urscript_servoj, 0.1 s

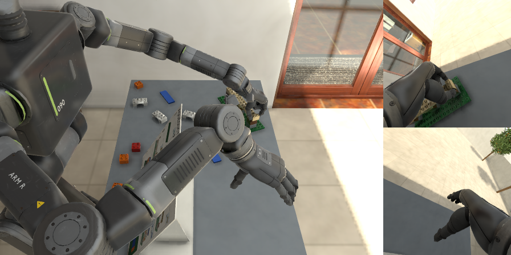R joints 86 37 -80 95 -124 78 -121, 567 -146 1095, 0 0 -100, 100 0 0, 96, tips 15 -12 123, 21 106 124, 4 106 125, -13 107 122, -28 104 102. L joints 46 44 -56 65 34 -52 53, 584 411 830, -1 -1 -100, -90 -43 2, 13, tips 21 -27 124, 15 -67 125, 7 -43 68, -9 -40 61, -20 -38 54. Torso joints 382. Base. Camera 478 -599 1688, -11 72 -69, 99 15 0
servoj([1.5062, 0.6454, -1.3946, 1.6603, -2.1607, 1.3619, -2.1172]) # right
rq_move(0) # right
set_thumb([0.015, -0.012, 0.123]) # right
set_index([0.021, 0.106, 0.124]) # right
set_middle([0.004, 0.106, 0.125]) # right
set_ring([-0.013, 0.107, 0.122]) # right
set_little([-0.028, 0.104, 0.102]) # right
servoj([0.8034, 0.7686, -0.9755, 1.1381, 0.5892, -0.9160, 0.9249]) # left
rq_move(221) # left
set_thumb([0.021, -0.027, 0.124]) # left
set_index([0.015, -0.067, 0.125]) # left
set_middle([0.007, -0.043, 0.068]) # left
set_ring([-0.009, -0.040, 0.061]) # left
set_little([-0.020, -0.038, 0.054]) # left
set_torso([0.382])
set_base([0.000, 0.000, 0.0000])

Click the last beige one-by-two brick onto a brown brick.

servoj([0.8022, 0.7728, -0.9778, 1.1441, 0.5884, -0.9148, 0.9191]) # left
rq_move(255) # left
set_thumb([0.021, -0.054, 0.114]) # left
set_index([0.020, -0.039, 0.114]) # left
set_middle([0.007, -0.043, 0.069]) # left
set_ring([-0.010, -0.040, 0.061]) # left
set_base([0.000, 0.000, 0.0001])
